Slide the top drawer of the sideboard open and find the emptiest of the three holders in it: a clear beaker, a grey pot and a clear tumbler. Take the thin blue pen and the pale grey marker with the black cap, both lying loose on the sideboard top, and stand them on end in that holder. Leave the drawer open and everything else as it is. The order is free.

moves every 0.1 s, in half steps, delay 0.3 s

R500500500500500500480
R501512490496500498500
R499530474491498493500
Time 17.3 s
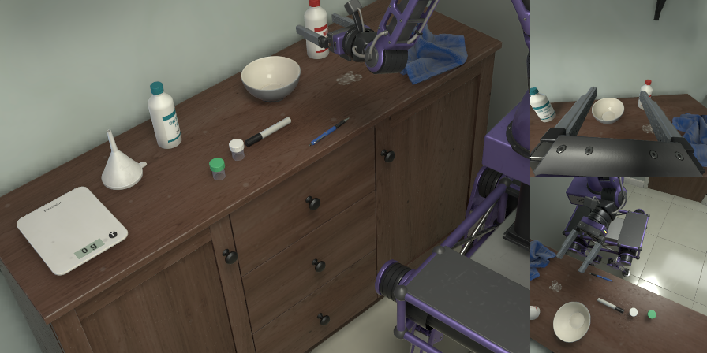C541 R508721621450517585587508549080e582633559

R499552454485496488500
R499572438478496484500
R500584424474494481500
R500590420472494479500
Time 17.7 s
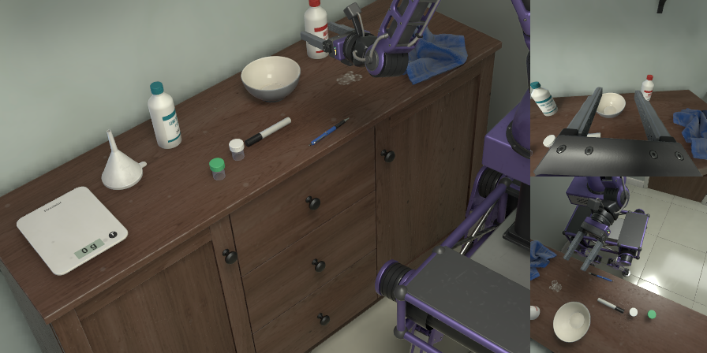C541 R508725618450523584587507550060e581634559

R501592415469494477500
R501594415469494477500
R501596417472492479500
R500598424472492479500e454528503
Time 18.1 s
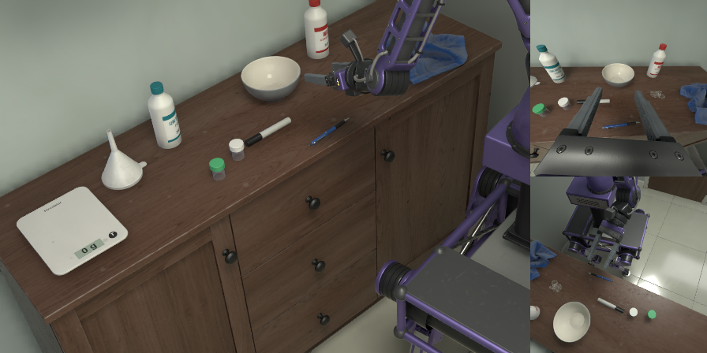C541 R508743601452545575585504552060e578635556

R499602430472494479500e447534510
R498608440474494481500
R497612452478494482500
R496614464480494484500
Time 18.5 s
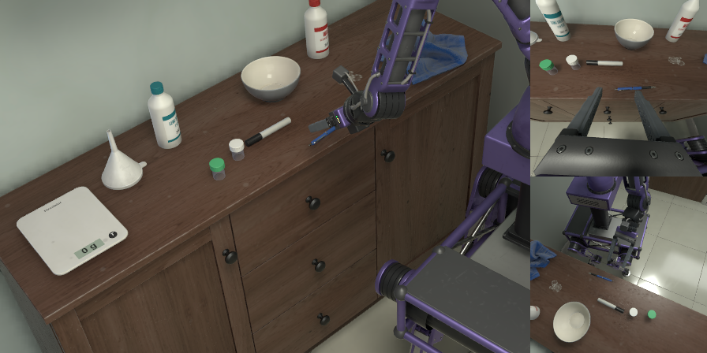C541 R508764584458567561583502556060e569640555

R494614479482494486500
R493610493485496490500e435576531
R494598501489498491500e445574534
R494582505491498495500e457564527
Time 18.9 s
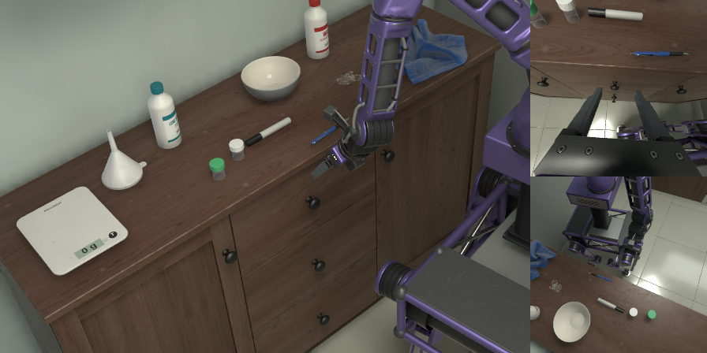C541 R507789574465581548581500559060e554652557

R495560507494498497500e472548519
R497540506496498498500
R498522502
R498508500
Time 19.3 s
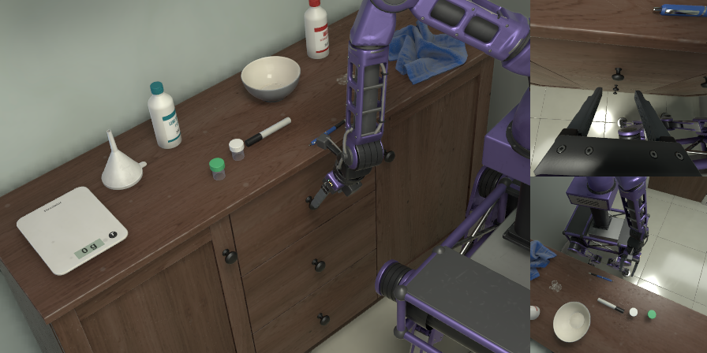C541 R506809575469586541580500560060e542667562

hold
R500500500
hold
hold
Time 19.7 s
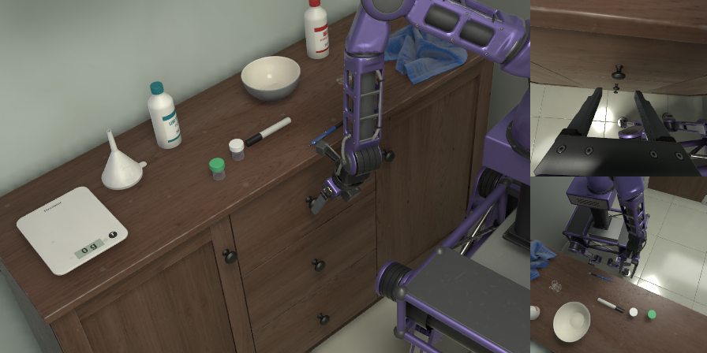C541 R505813575469587540579500561060e539672564

R500502500
R500512500e500512500
R500526500e500526500
R500536500e500534500
R500532500e502532500
R500520500
hold
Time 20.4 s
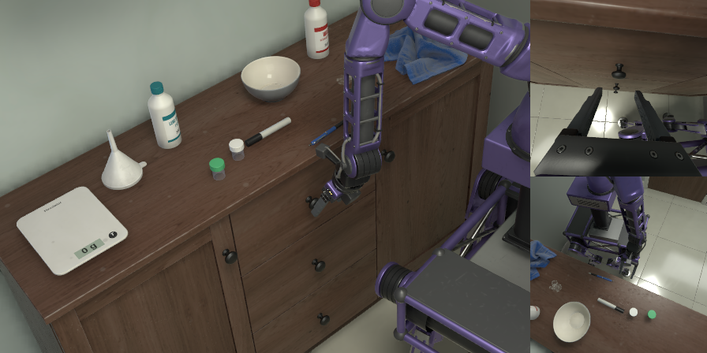C541 R505816575469587540579500561060e539675564

hold
hold
hold
R498500502
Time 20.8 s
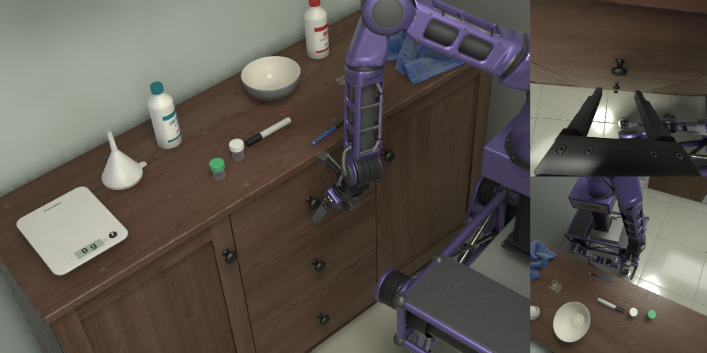C541 R505820575469586540579500561060e539680564

R488500515
R475502529
R470508535
R473510533
R480510524
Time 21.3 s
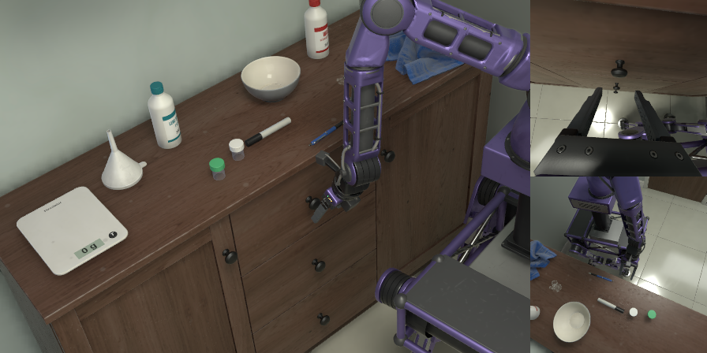C541 R504821576469587540579500561060e539680565

R488508515
R493506511
R497504506
R498502502
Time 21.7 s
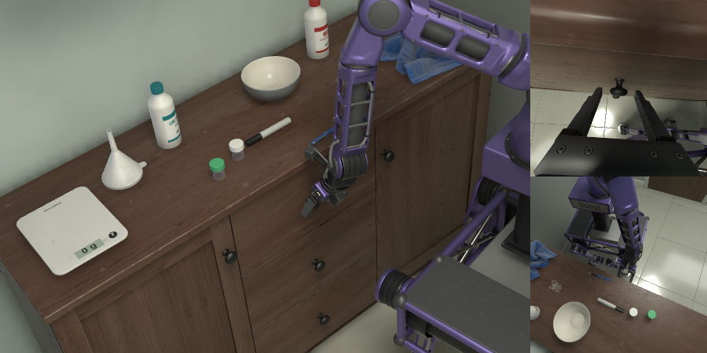C541 R498822583469587540579500561060e538682567

hold
hold
hold
R500500500500500498460
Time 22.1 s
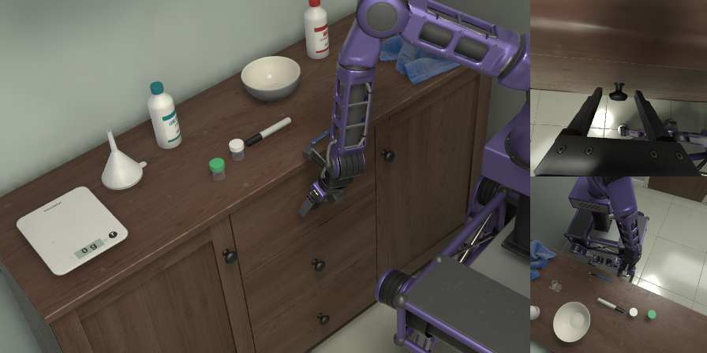C541 R497823584469587540579500561060e538683568

R500500500500500498460
R500500500500500500460
R500500500500500500464
hold
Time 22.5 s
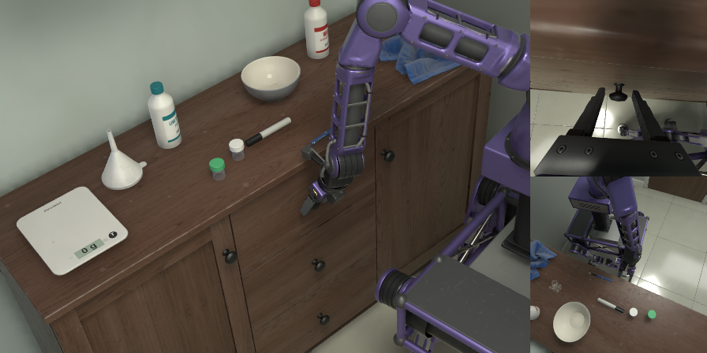C541 R497823585470587540579500561043e538683568

hold
R505500493
R516500480
R530500461
R542500443
R548500437e500496480
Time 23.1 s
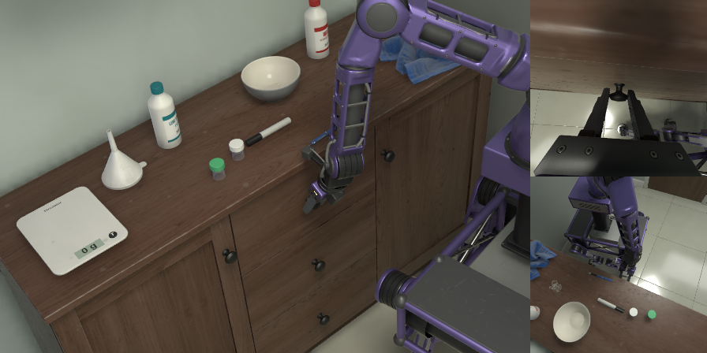C541 R498823584470587540579500561033e538683567

R551500430
R553500428
R555500426
R555500426
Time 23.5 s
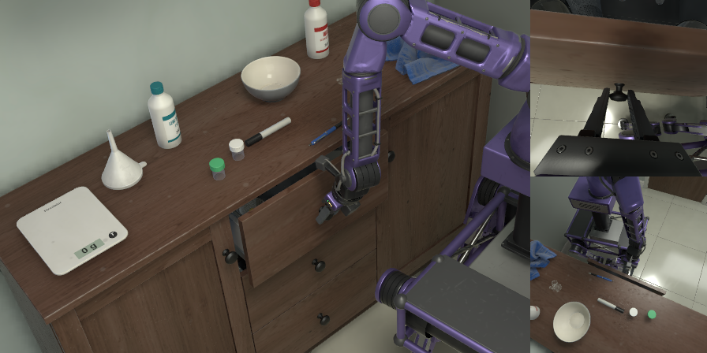C541 R506823573470586540579500561033e538683564

R553500426
R553500428e496508458
R551500428e496510460
R549500430e497510456
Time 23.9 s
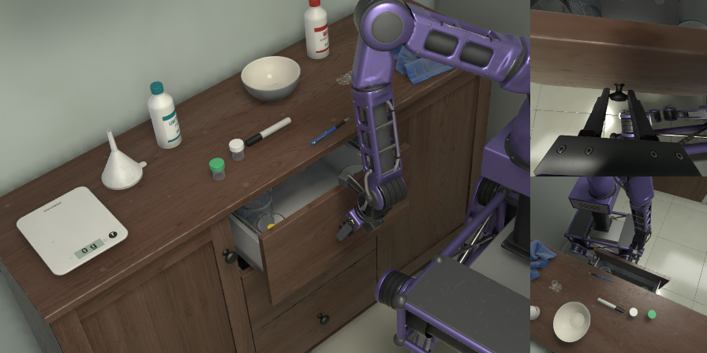C541 R517823559469586540580500561033e537683556

R544500437e499510456
R537500446e500508464
R531500454e499508472
R524500461
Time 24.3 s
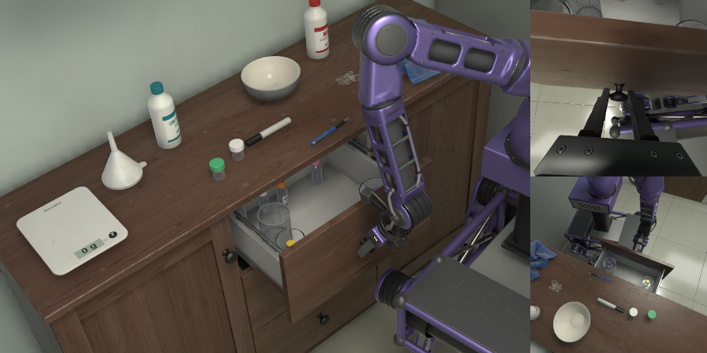C541 R528823545470586540580500560033e536685547

R519500470
R512500479
hold
R501500492
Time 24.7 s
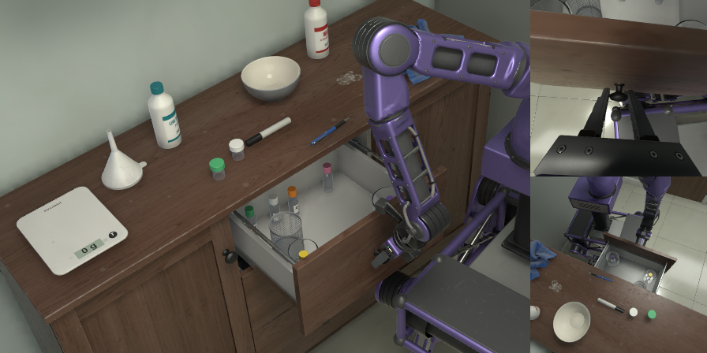C541 R534823538470586540580500560033e535687540

hold
hold
R499500494498500500517
hold
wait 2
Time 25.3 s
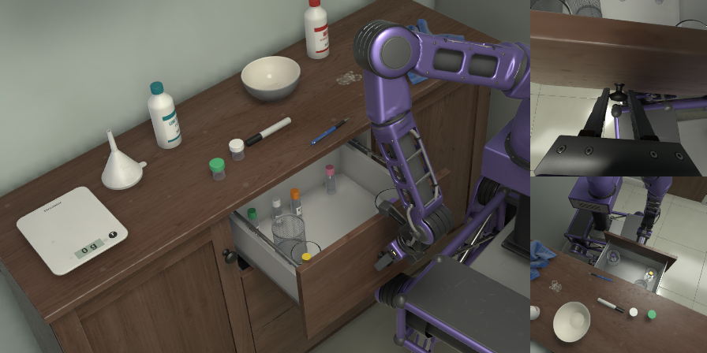C541 R535823536470586540580500560033e536687539

R503488494
R510468485
R518448478493498495500
R518436478482498486500
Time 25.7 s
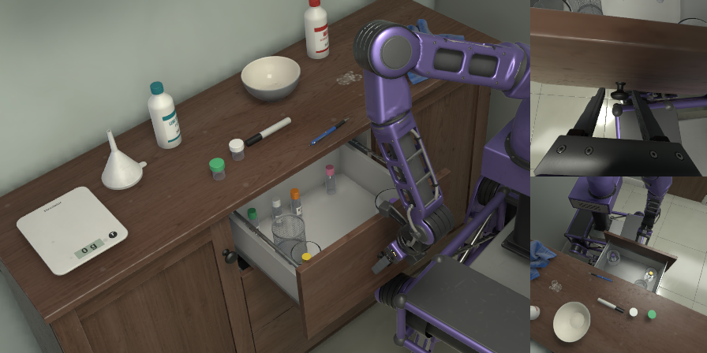C541 R535823535470587540580500560050e536687539

R516434482474500479500e552408577
R512442485467502473500
R509446489465502472500
R509446489465500474500
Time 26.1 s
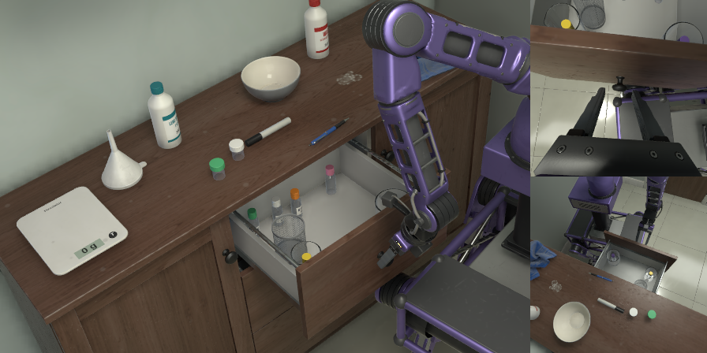C541 R538813531474590534579500561050e542675542

R507446487465500474500e550470609
R507446487463500474500e542496630
R503438506469508475500e549508638
R498426536479522476500e563504624
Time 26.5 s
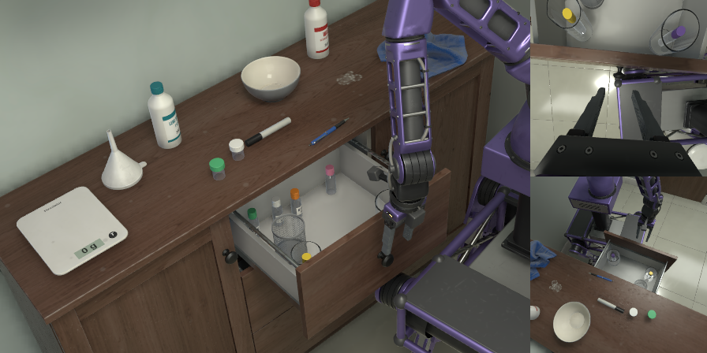C541 R540801529492599511580499561050e555659560

R491426569494536485500
R484440598512546499500
R478452615523554512500
R473458622523558524500
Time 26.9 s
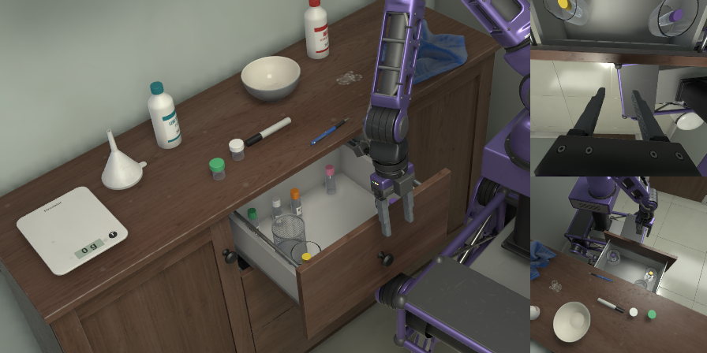C541 R541787531510599489584497554050e566658587

R468460620514558533500
R468460620500558536500
R470460614486558536500
R470460612476556535500e578492518
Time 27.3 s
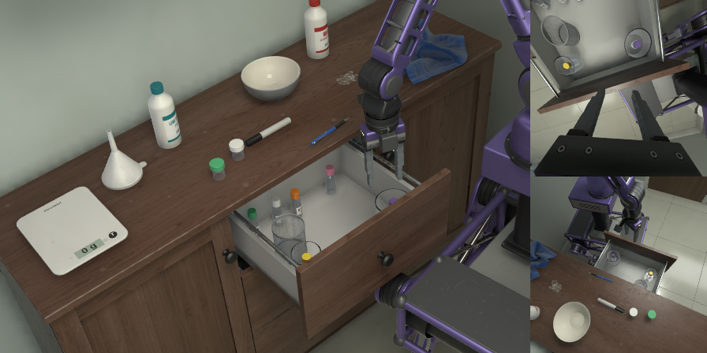C541 R536775554499600498598501519050e586646585

R468462614465552532500e575514560
R470466612455550527500e582544612
R473480609447546516500e577574639
R477502607444540504500e551594637
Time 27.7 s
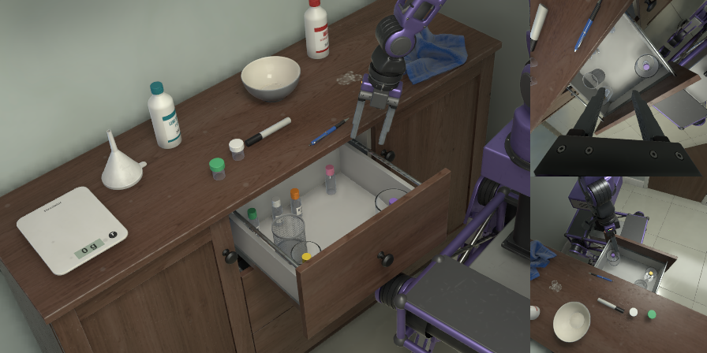C541 R529767578473596496593525475050e605640583

R480526595451530497500e518592613
R486544574467520491500e492576579
R491544549481514490500e481554548
R495534531489508493500e483532528
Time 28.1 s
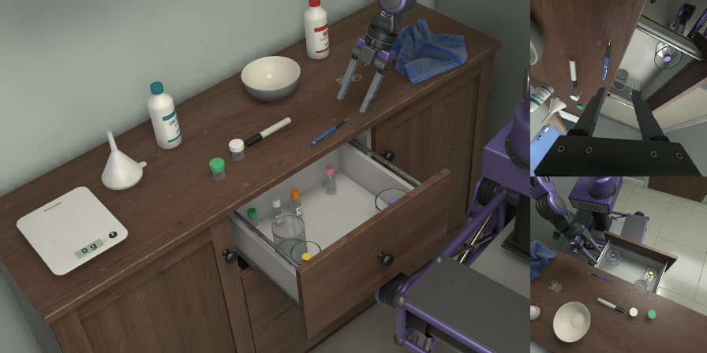C541 R523762602457586474575518436050e620654609

R498520516496504496500e487516513
R499510508
R500504504
hold
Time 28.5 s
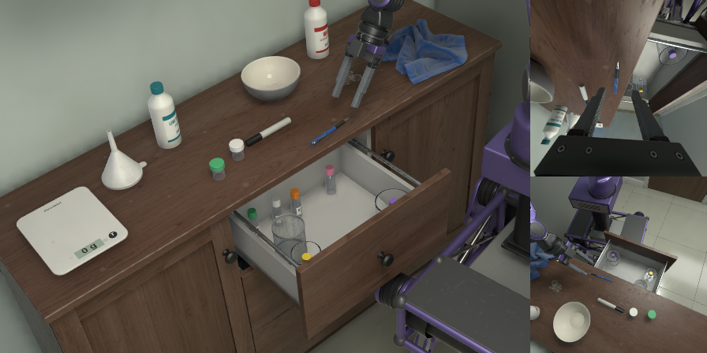C541 R520771614458583463567501426050e617667622

R500500500500500498500
hold
R498500500
hold
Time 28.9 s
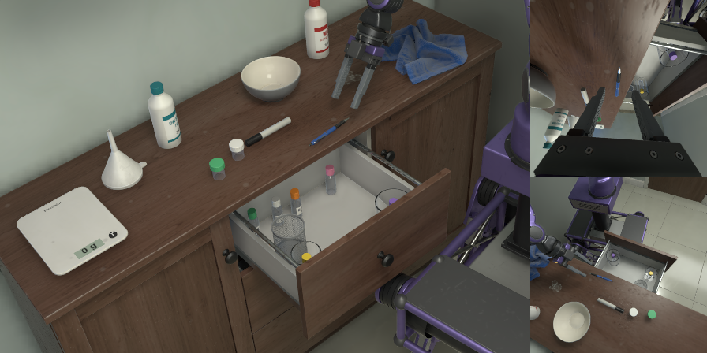C541 R520772616458583463567500426050e617668623

hold
R496520496500500500491
R491540493
R489552491500498500500
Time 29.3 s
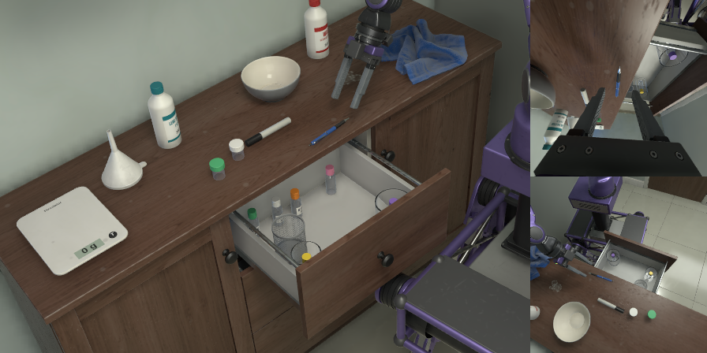C541 R520772616459583462567500426050e616668622

R489550491
R493538495500498500500
R498524500
R500514500
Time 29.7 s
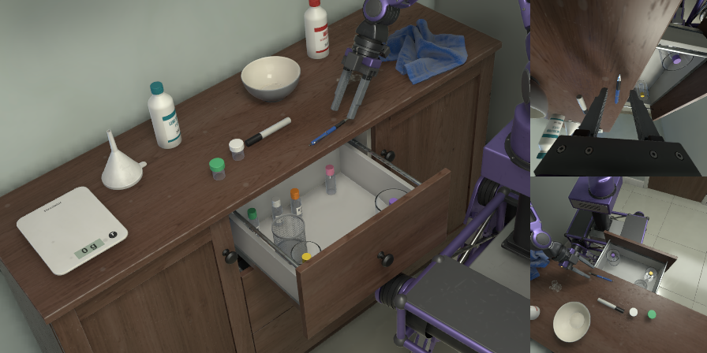C541 R518781614459583462568500426041e613672625

R500508500
R500504500
hold
hold
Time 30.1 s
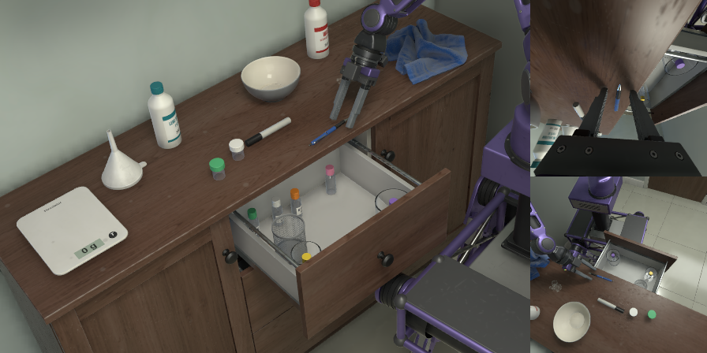C541 R518786614459583462568500427041e610676628

R500504500500500500466
hold
hold
hold
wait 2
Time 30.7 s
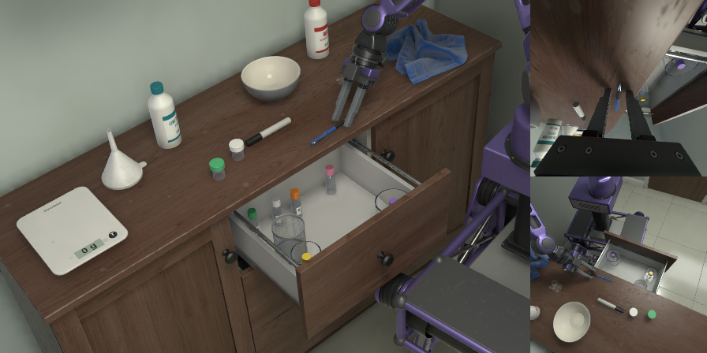C541 R518786614459583462568500427020e610676628

R500492496500498502497
R497474490502496504500
R488448483509494509500
R481428474514488515500
R474428461520482520500
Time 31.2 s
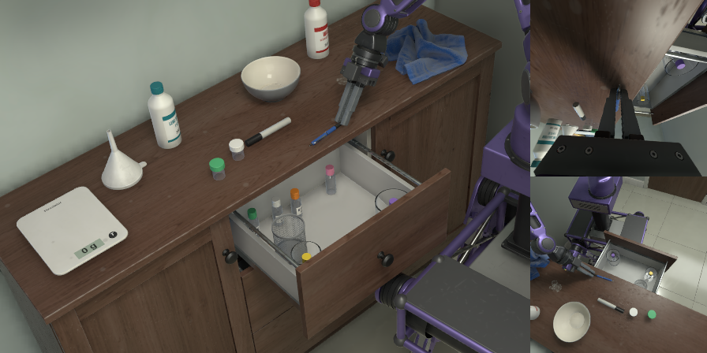C541 R518785614459583462568500427008e611676628

R464442445527476525500
R457460432537470530500
R450478425546468531500
R449492421549468529500
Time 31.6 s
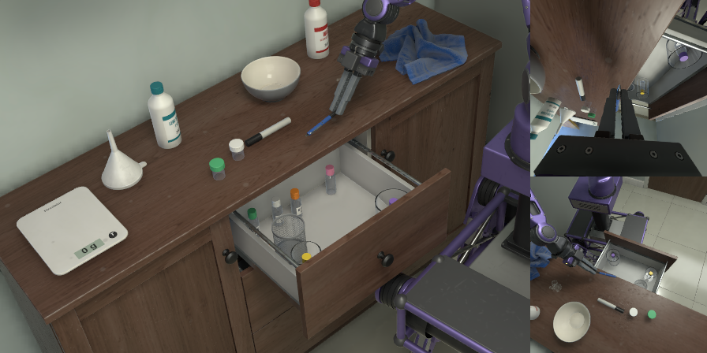C541 R514772608453582466574515434008e614667622

R452500423549468525500
R456500430546472519500
R464500443542478514500e416450388
R471500455537482510500e431464395
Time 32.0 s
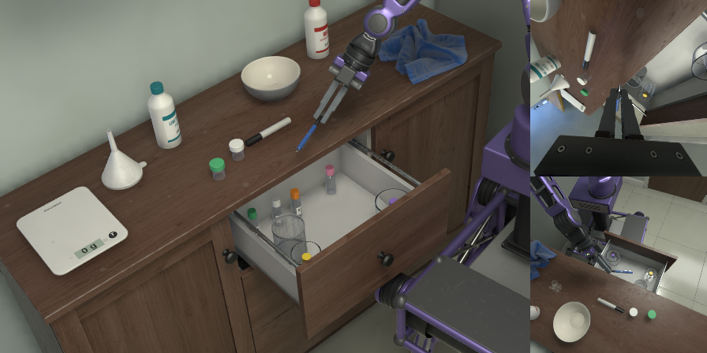C541 R504767592442579480579548463008e606657611

R474502461535484508500e439476400
R474502461535484506500e445484401
R476504462537486504500e452490407
R478506464536486502500e457496412
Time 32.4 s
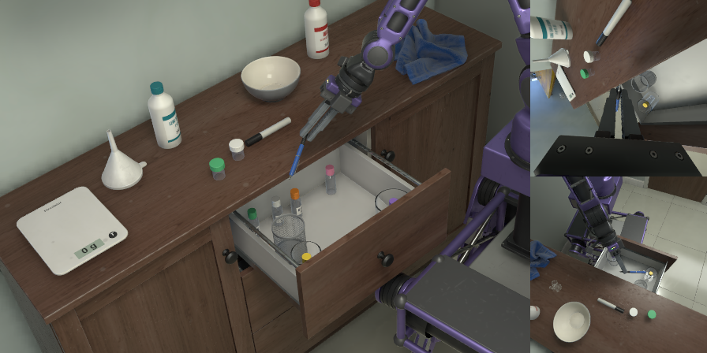C541 R496767580435576494576564495008e588647589

R478510464536484500500
R478512466540484498500
R481518468544484495500
R483524470548482493500
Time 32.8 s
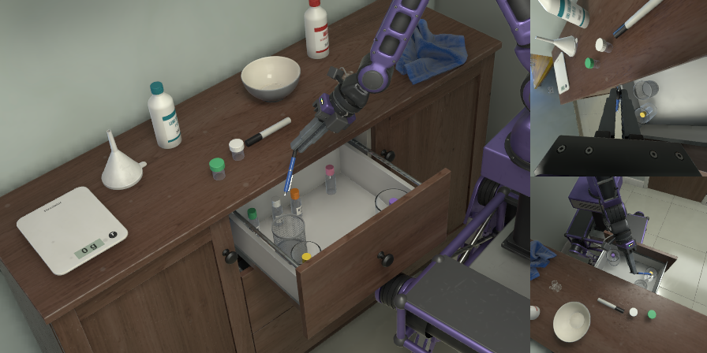C541 R491768572433574506573565521008e577645569

R486530477547482491500
R490536483547484489500
R495540490545486487500e467544393
R498540496539486486500e474548390
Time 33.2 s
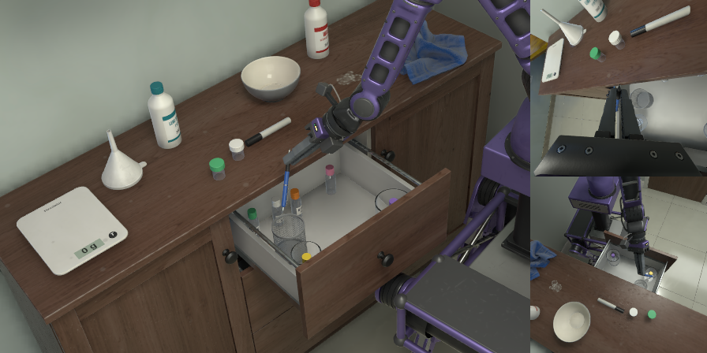C541 R487771565433571521570552549008e569648550

R500534500533488486500e482548403
R502526502523492490500e488540427
R502518500515496492500e494530446
R500510500508498495500e500520466
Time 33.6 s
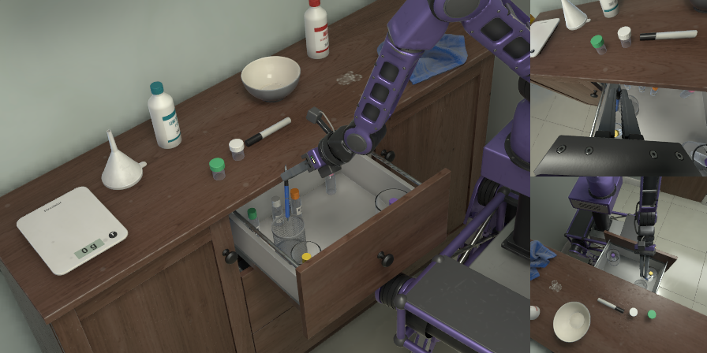C541 R485780563436568536567526570008e561657529

R500504500e502510480
R502500502502500500500e501504492
Re500502498
R500502500
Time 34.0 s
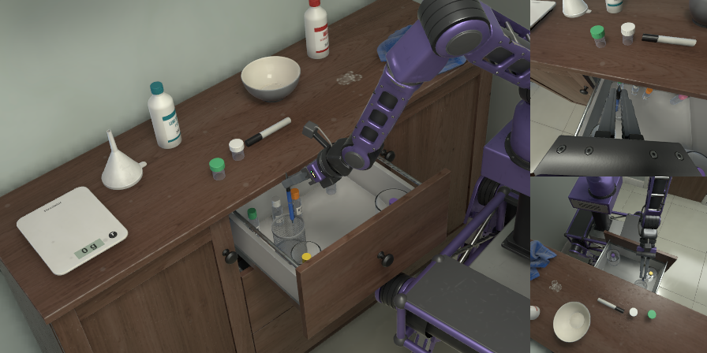C541 R485784563438567542565513575008e560663517

hold
R500504500
R500522504498498500500e482514504
R499544510496496500500e468530505
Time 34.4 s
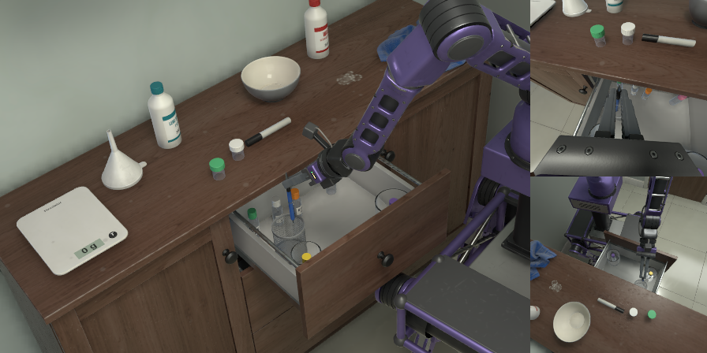C541 R485784563439567542565512575008e560664516

R499562514496496500500e458546502
R502570518498494500500e451554509
R502572518498494500500e448552520
R502570518498494500500e449556528
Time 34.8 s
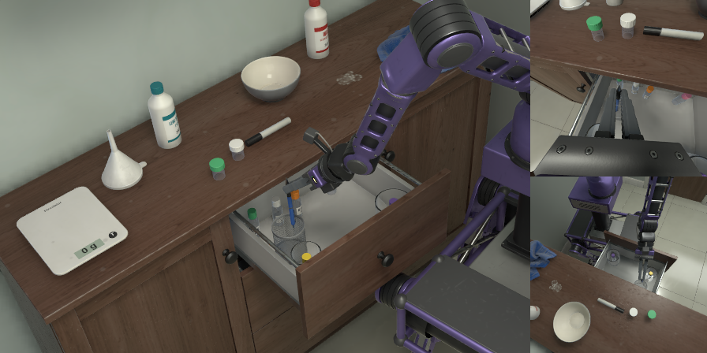C541 R485790565438567540563514576008e556667516

R501562514e458550523
R503552512498496500500
R501536508
R501522506
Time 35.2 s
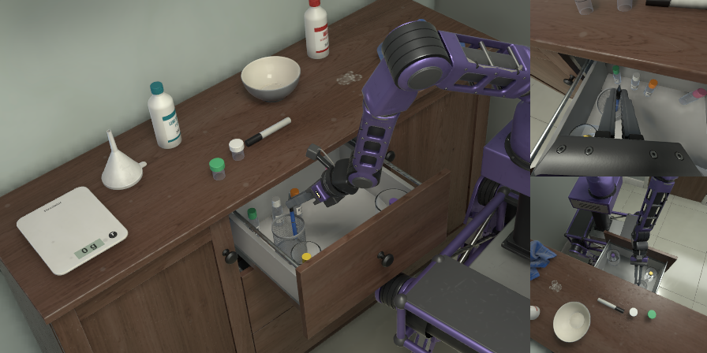C541 R485806569436568537560514578008e546679519

R500510504
R500506504500498500500
hold
hold
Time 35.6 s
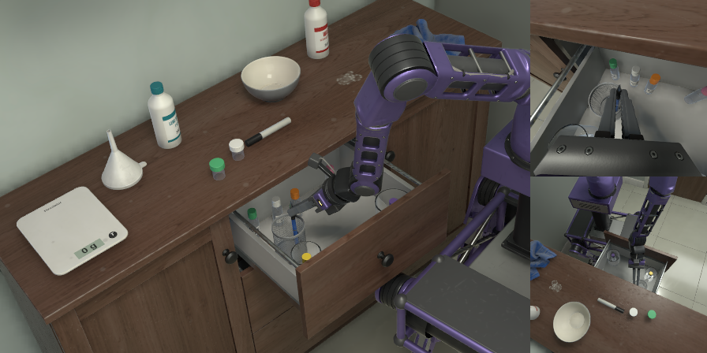C541 R486813570435568535559515579008e540686522

R502500498500500500517
hold
R500500500
hold
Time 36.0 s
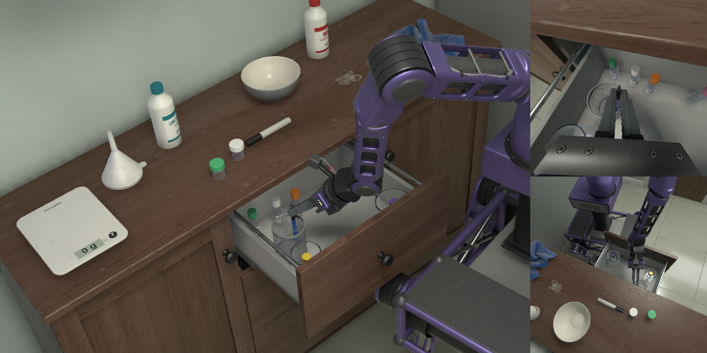C541 R486813570435568535559515580008e540687523

hold
R506486497
R515464492
R519436488
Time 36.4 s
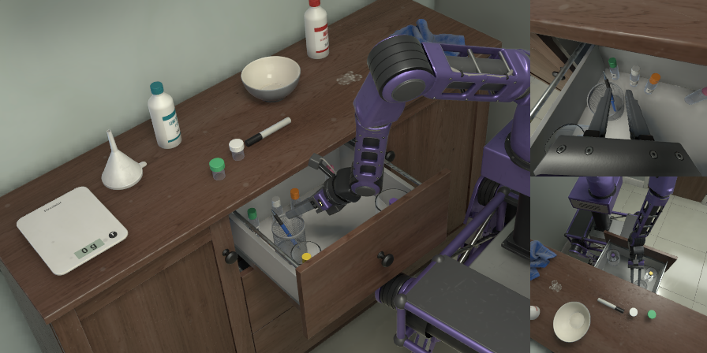C541 R486813570435568535559515580025e540687523

R517410490e554414500
R512392499500498500500e566398519
R505386514500492498500e574396538
R500398534501478494500e566404577
